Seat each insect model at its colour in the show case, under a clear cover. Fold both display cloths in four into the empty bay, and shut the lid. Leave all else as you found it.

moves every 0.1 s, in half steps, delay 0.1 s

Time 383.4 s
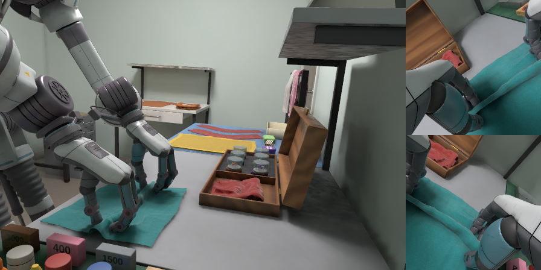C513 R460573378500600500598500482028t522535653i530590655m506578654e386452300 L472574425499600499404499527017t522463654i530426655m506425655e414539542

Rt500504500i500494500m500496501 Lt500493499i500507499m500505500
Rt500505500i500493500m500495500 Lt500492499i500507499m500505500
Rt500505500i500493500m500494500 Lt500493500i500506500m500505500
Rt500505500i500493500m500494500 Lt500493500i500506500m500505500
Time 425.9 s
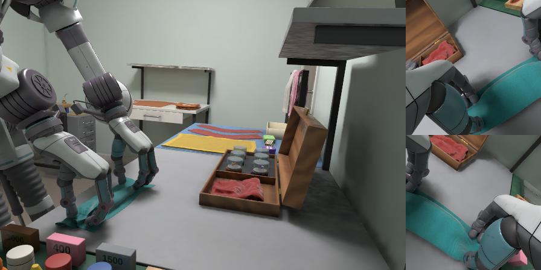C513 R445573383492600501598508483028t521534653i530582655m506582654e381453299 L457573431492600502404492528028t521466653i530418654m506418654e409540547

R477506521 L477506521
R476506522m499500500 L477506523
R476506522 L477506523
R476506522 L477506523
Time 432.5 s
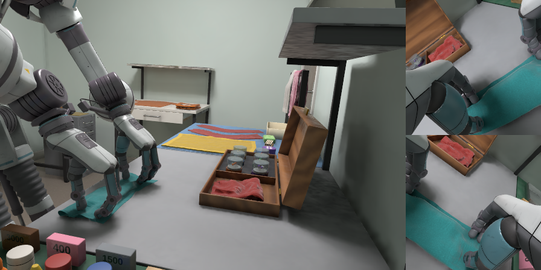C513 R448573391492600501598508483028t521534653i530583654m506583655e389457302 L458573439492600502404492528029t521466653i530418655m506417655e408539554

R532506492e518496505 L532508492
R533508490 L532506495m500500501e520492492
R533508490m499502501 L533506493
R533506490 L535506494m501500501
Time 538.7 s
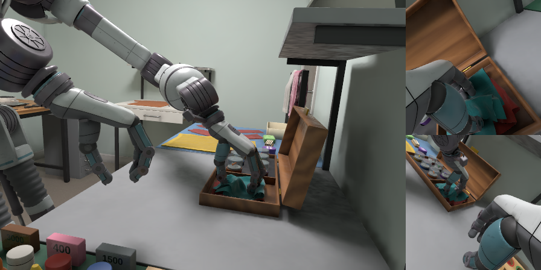C513 R467547375517598504595483526030t522533653i530583654m505583654e361442295 L527571429500600500402500522048t521466654i529396655m506398654e456501541

Lm500495500
hold
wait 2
Li500498501m500492501
Li500503501
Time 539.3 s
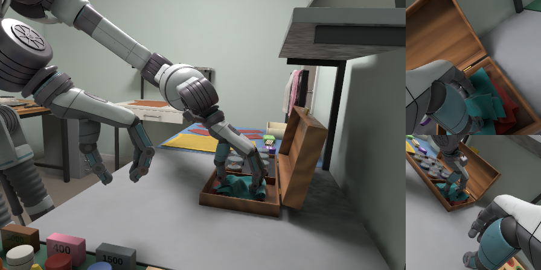C513 R467547375517598504595483526030t522533653i530583654m505583654e361442295 L527571429500600500402500522052t521466654i529392654m506394654e456501541

Li500502501
Li500500501m500492500
hold
Li500498500m500492500
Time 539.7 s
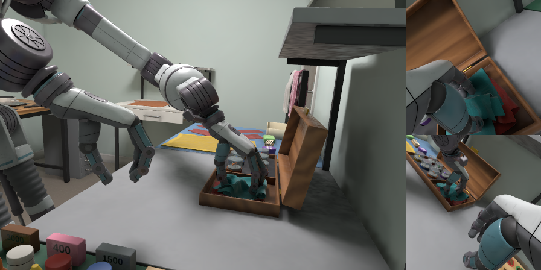C513 R467547375517598504595483526030t522533653i530583654m505583654e361442295 L527571429500600500402500522055t521466654i529392656m506388654e456501541

Li500497500m500492500
hold
Li500498500m500492500
Li500498500m500492500
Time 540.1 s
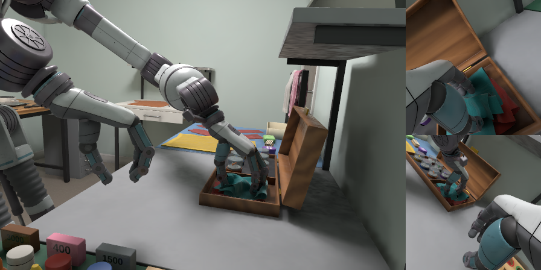C513 R467547375517598504595483526030t522533653i530583654m505583654e361442295 L527571429500600500402500522059t521465654i529390656m506381654e456501541

Li500498500
Li500498500m500495500
Li500498500m500495500
hold
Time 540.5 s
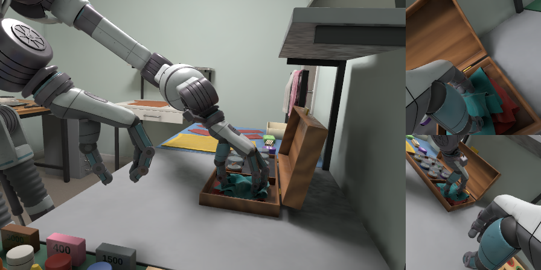C513 R467547375517598504595483526030t522533653i530583654m505583654e361442295 L527571429500600500402500522064t521465654i529387656m506375654e456501541

Li500498500m500496500
Lt500501500
Li500498500
hold
Li501498500
hold
Li500498500
Li500498500
L500500500i500497500
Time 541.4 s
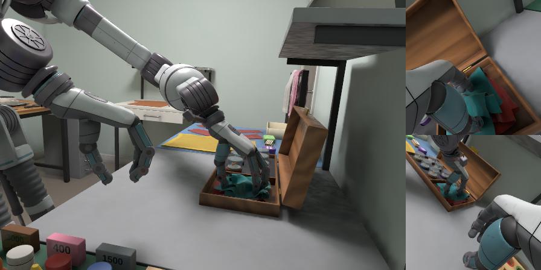C513 R467547375517598504595483526030t522533653i530583654m505583654e361442295 L527571429500600500402500522068t521465654i529383656m506371654e456501541

L500494500i500497500
L500482500i500496499
L501472498i500495499
L501470498
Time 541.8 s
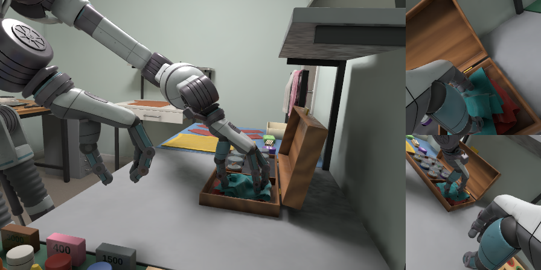C513 R467547375517598504595483526030t522533653i530583654m505583654e361442295 L527569429500600500402500522071t521466654i529379656m506370654e457500541

L500476500i500497499
L500486500i500495499
L500494500i500496499
Li501500500
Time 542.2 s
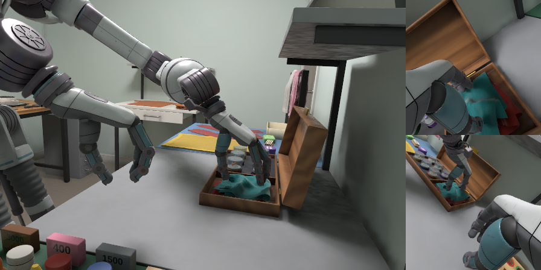C513 R467547375517598504595483526030t522533653i530583654m505583654e361442295 L527565429500600500402500522074t521466654i529373654m506370654e458499542

Li500501500
Li500499500
Lt500509499i500502500m500502500
L503500499i500507500m500506500
Li500510500m500509500
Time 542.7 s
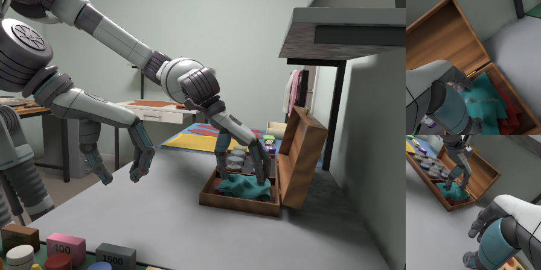C513 R467547375517598504595483526030t522533653i530583654m505583654e361442295 L527565429500600500402500522077t521470653i530375655m506372654e458499542

L508500498i500510500m500510500
L510500499t500502500i500510500m500510500
L513500499i500510500m500511500
L511500498499500497500i500510500m500511500e505492496
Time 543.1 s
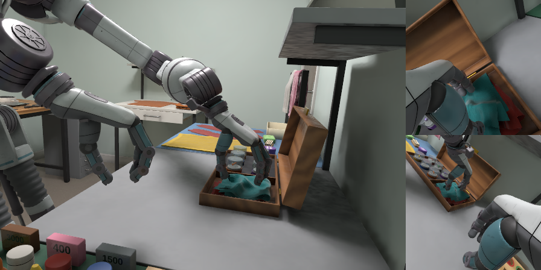C513 R467547375517598504595483526030t522533653i530583654m505583654e361442295 L529565429499600500402499522068t521475653i530389654m506385654e458498541

L512500496t500501500i500510500m500511500
L513500499i500510500m500510500
L513502499i500511500m500510500
L513500499499500497500t500499500i500505500m499511500
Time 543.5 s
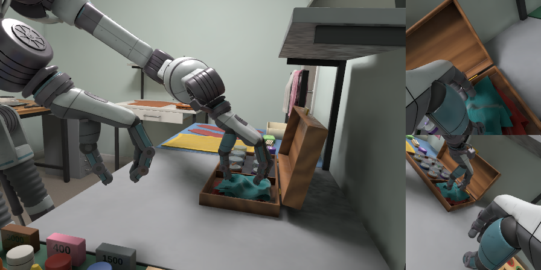C513 R467547375517598504595483526030t522533653i530583654m505583654e361442295 L531565429501600500402501522056t521476653i530402654m506399654e459497540

L513498499i500505500m499505500
L512502501i500503500m500505500
L511502498i500502500m501500500
L511500498t501495500i500504500m500502500
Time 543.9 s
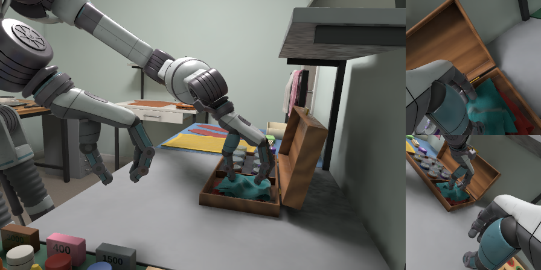C513 R467547375517598504595483526030t522533653i530583654m505583654e361442295 L534565429502600500402502522047t521476653i529408654m506407654e459497539

L508498498t500501500i501500500m499500500
L506500499t500497500i500503500m500502500
L503500499499500497500t500501500i500499500
hold
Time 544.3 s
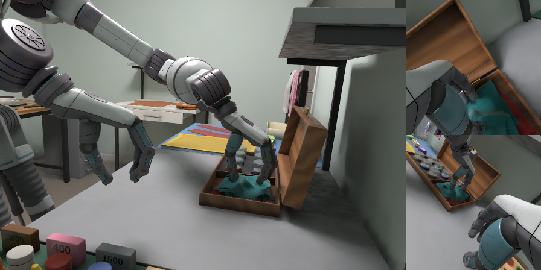C513 R467547375517598504595483526030t522533653i530583654m505583654e361442295 L536564428502600500402502522044t521474653i530411654m506408654e459497538

hold
hold
L499490502499500497500
L498476506499500494500
L498456513498500489500
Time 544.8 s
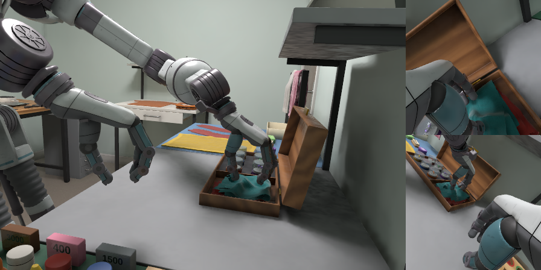C513 R467547375517598504595483526030t522533653i530583654m505583654e361442295 L536564428503600499403503522045t521474653i530409654m506409654e459497539

L498444518496500485500e500486536
L501440520496500481500e498486542
L505442522495500478500e496488543
L508452527494500477500e491496542
